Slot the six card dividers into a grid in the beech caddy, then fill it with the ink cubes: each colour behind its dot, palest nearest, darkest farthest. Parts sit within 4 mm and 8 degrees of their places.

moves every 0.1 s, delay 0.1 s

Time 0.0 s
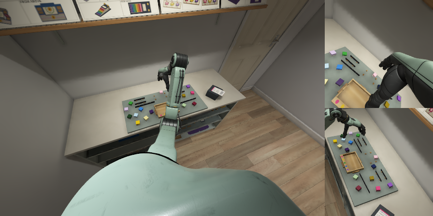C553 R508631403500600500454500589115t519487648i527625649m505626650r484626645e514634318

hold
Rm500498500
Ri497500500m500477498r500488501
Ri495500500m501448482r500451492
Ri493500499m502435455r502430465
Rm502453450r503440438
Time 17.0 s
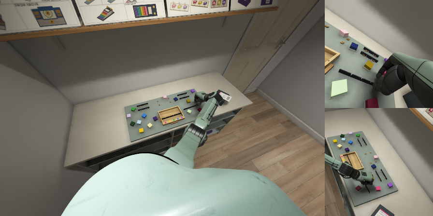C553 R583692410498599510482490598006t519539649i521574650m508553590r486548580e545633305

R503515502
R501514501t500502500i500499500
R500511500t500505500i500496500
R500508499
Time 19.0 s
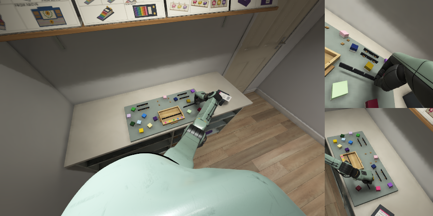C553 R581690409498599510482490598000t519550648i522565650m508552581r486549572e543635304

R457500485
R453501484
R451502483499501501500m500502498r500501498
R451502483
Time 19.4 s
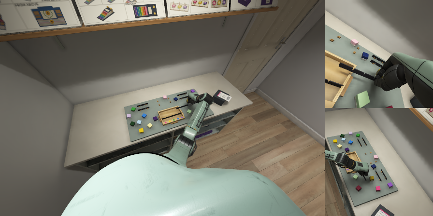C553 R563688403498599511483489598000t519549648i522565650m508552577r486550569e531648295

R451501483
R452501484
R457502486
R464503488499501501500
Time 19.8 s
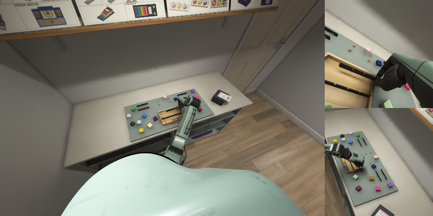C553 R541689395497599510484489598000t519549648i522565650m508554576r486551567e518658285

R477507492
R489511496
R497508499
hold
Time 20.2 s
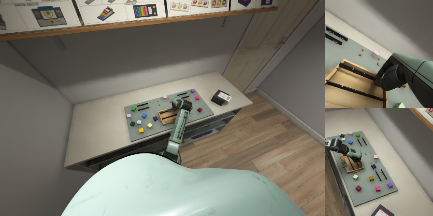C553 R530691392497599510486490598000t519549648i522565650m508554576r486551567e513661279

R500500500
hold
hold
R500501499501500500500
R500503498502500501500
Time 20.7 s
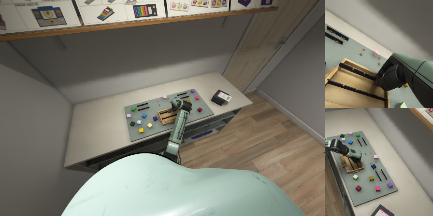C553 R530692391497599509485490598000t519549648i522565650m508554576r486551567e513661279

R500505499
R500505500
R500506500
R500506500
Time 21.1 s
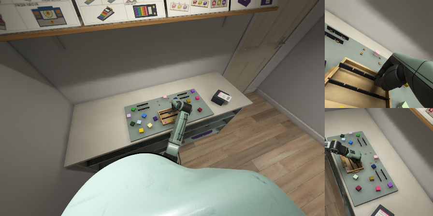C553 R530694391496599511485488598000t519549648i522565650m508554576r486551567e512662278

R500505499
R500505499
R500505500t502510496r500501500
R500505500
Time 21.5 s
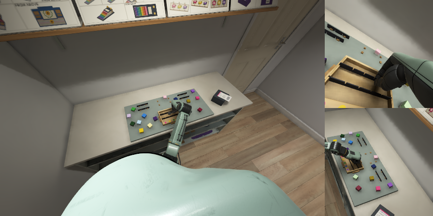C553 R530697391496599511485488598000t519549648i522565650m508554576r486551567e512662277

R499505500
R500505500
R500503500
hold
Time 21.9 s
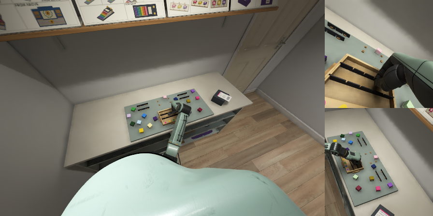C553 R530699391496599511485488598000t520549648i522565650m508554576r486552567e512662277

hold
R500498500t501506498i500494498
R500497500t500501500i500499500
Rt500499500i500501500
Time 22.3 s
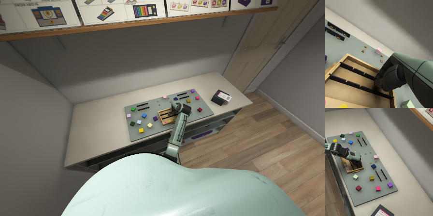C553 R530699391496599511485488598000t520549648i522565650m508554576r486552567e512662276

hold
Rt500499500i500501500
Ri500501500
Rt501497500i500504500
R500498500
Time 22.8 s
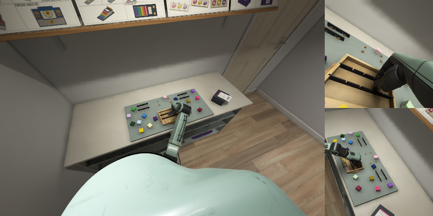C553 R530698391496599511485488598000t519547648i522567650m508554576r486552567e512662277

R500491500t500497500i499502500m500499502r500499502
R499483500t500497500m500501505r500498506
R495478500i499500500m500500506r500499506
R488477501t500497500i500501500m500499509r500499507
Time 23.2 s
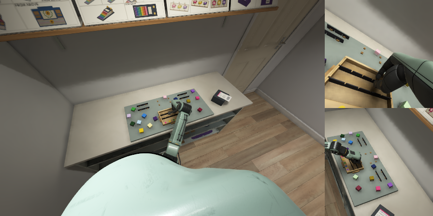C553 R530695391496599511486488598000t520544648i521570650m508554578r486551570e512662277

R475485504t500496500i500504500m500498507r500499506
R463495506500500499500m500500503r500498505
R454500506m500500503
R449501507r500499502
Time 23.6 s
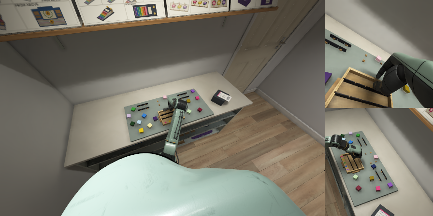C553 R519688393497599511486488598004t520540648i521573650m508553586r486549578e509662278

R447501507500499500500
R447500507500499499500m500500502
R448500507
R448501507
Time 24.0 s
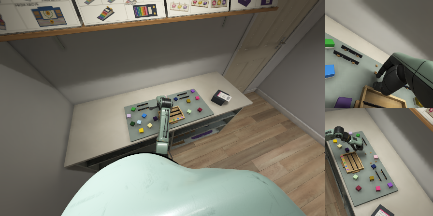C553 R496688396498599511485489598005t520539648i521574650m508553589r486548580e501662279

R448501507500500500500
R449501507
R454501507500499500500
R462503505
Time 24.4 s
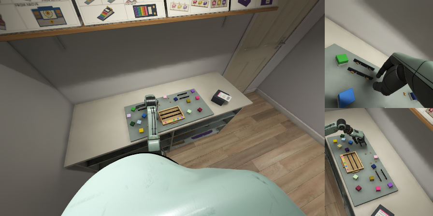C553 R473689399499599511485489598006t520539648i521574650m508553590r486548580e494661282

R476506503500500500500
R489509501
R497507500
hold
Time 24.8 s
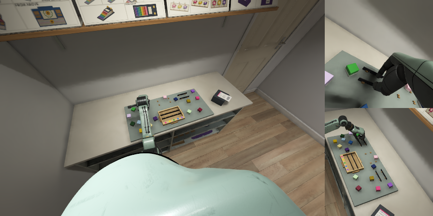C553 R462692400499599510484490598006t520539648i521574650m508553590r486548580e490659284

hold
hold
R500506500
R500513499500499500500
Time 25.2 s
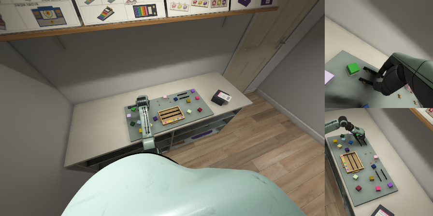C553 R462692401499599511484489598006t520539648i521574650m508553590r486548580e490659284

R500515499
R501512500t500501500i500499500
R500510500t500504500i500495500
R500507500
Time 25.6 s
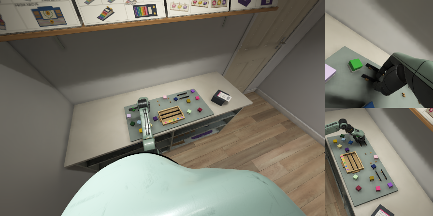C553 R462698400499599510483490598005t520539648i521573650m508553590r486548580e490660283

R500504500t500504500i500495500
Rt500503500i501495500
Rt500503500i501495500
Rt500504500i501495500
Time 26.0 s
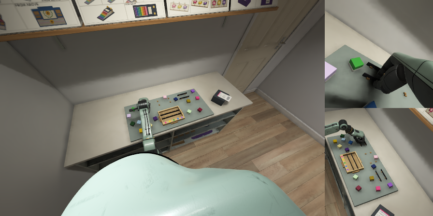C553 R462700400499599510483490598000t520544648i522567650m508553590r486548580e490660283

Ri500496500
Rt500504500i500498500
Rt500502499i501496498m500500499r500500499
R500500500t500506498i501492497m500499496r500500497
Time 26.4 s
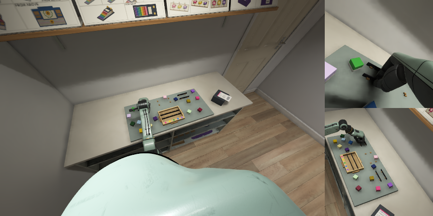C553 R462700400499599511483489598000t520546649i522564651m508553590r486548580e490660283

R500497500i501492497r500500496
R500492499t501508497i501494497m500500496
R500484499i501495498m500500496r500500496
R501480499t501508497i501497498m500500496
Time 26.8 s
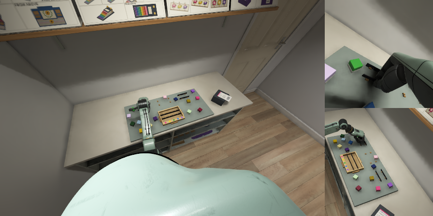C553 R462698400499599510484489598000t519545649i523561650m508552585r486548576e490660282

R503481499500501500500m500500496r500500497
R506485498500503500500m500500496r500501497
R508490497500507500500
R509494496500511500500m500500496r500501497
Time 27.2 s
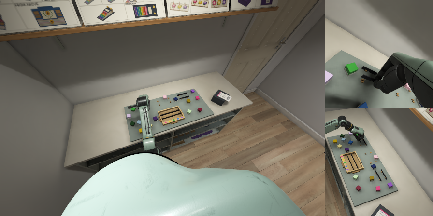C553 R464690400499599511487489599000t520544648i523560650m508552580r486549572e490660283

R512497494500514500500
R516498492500517500500m500501498r500501497
R518500491500518499500
R519501492500518499500
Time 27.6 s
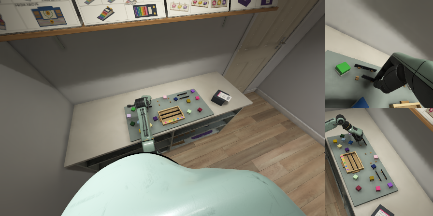C553 R470689397501599511510489599000t520544648i523560650m508553577r486550569e490661281

R519500492499518500500i500498499m500501499r500502499
R519500492499518500500
R519501492500518499500
R518501492500518499500
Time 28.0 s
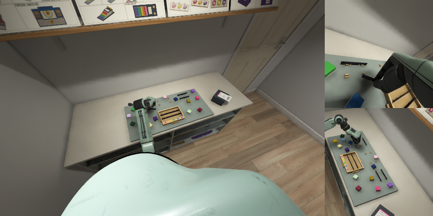C553 R479689393504599510537489592000t520544648i523560650m508554576r486552567e490662279

R518500491499518499500
R519500491499518499500
R519500492500518500500
R519500492500518500500
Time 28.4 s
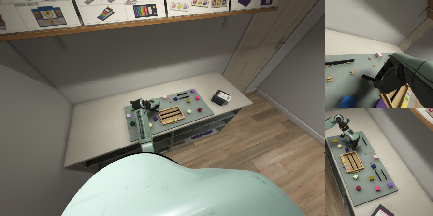C553 R487689389507599509561489578000t520544648i523560650m508554576r486552567e489662278

R519500492499518499500
R519500492499518499500
R518500493500519500500
R519501492500519500500t502509498
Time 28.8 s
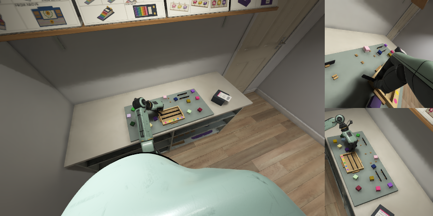C553 R496689385509599506581489558000t520544648i523560650m508554576r486552567e489661280

R519500492499518499500
R519500492499517499500
R518500493500517500500
R516501493500516500500
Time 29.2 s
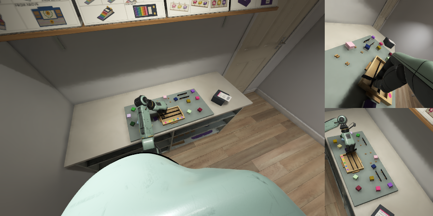C553 R504689382510599504594489534000t520544649i523560650m508554576r486552567e489659284

R512501495499513500500
R508502497499509500500
R505507498499505499500
R504510498
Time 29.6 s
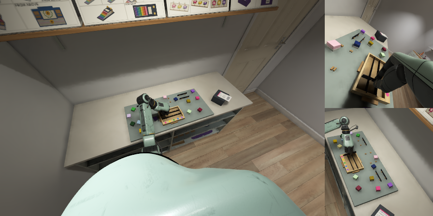C553 R509690380510599502598489517000t520544649i523560650m508554576r486552567e490658287

R502506499500500500500
hold
hold
hold
R501501500500500501500
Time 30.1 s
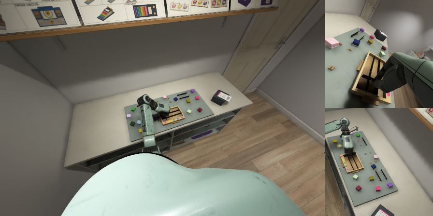C553 R510692379511599501598489516000t520544649i523560650m508554576r486552567e490658287

R503502501499500503500
R503502501499500503500
R503502501500500503500
R502503501500500502500
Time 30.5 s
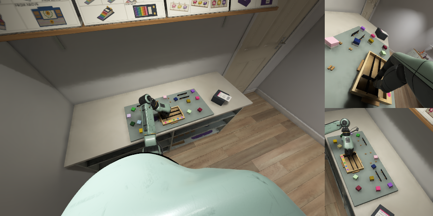C553 R511693380507600500598493516000t520544649i523560650m508554576r486552567e491658288

R501504500
R500505500
R500505500
R500504500
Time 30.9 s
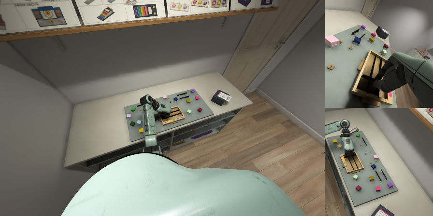C553 R511695380506600500599494516000t520544649i523560650m508554576r486552567e492658287

R500505500
R500505500
R500505499
R500504499
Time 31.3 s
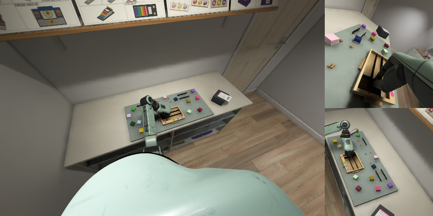C553 R511697380506600500599494516000t520544649i523560650m508554576r486552567e492658287

R500504500
R500503500
hold
hold
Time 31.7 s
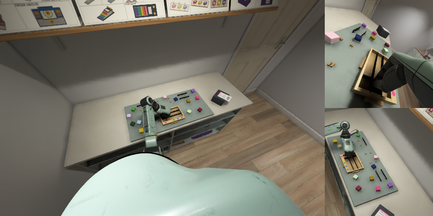C553 R511699379506600500599494516000t520544649i523560650m508554576r486552567e492658286

hold
R500499501t501505499i500499500
R500498501t501500500i500501500
Rt500499500
Rt500499500
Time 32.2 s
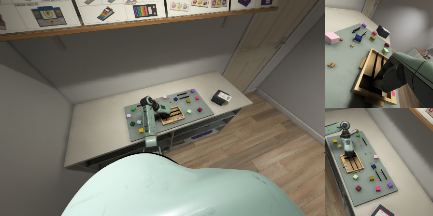C553 R511698380506600500599494516000t520544649i523561650m508554576r486552567e492658287

Rt500499500i500502501
Ri499504501
Rt500497499i498508502m500500501r500500501
R499498499t500494499i498514501m500499506r500498505
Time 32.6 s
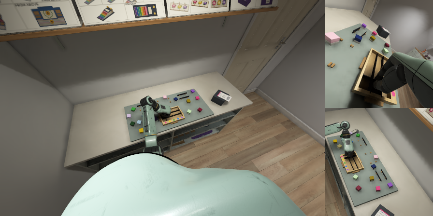C553 R511698380506600500599494516000t520541649i523561650m508554576r486552567e492658287

R499491499i498514500m500499507r500499506
R500483500t500498500i499506499m500500507r500499506
R498479502t500502500m500500503r500499506
R495481503500499500500t500504500i500498500m500500503r500499505
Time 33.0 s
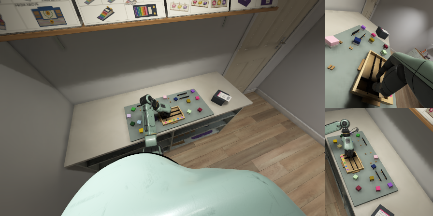C553 R511693380506600501598494516008t520536649i521573650m508553583r486551574e491658287

R493487504500495500500m500500503r500498505
R491493505500490500500t499500500i500502500
R487497508500486499500t500499500m500500503
R482500511500484499500
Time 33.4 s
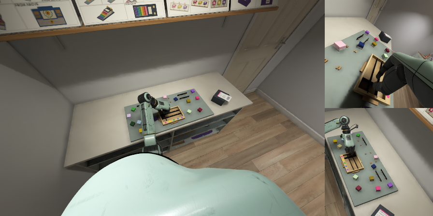C553 R507688382506600501596494527005t519539649i521572650m508553586r487548579e491658288

R479501512500483500500
R478501513501482500500m500499502
R479500513501481500500
R478500513501481500500
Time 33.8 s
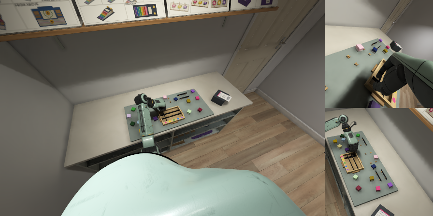C553 R498688388507600503585493551006t519538649i521574650m508553589r486548580e489658286

R478500513501482500500
R478500513501482501500
R479500513501482501500
R479500513501481500500
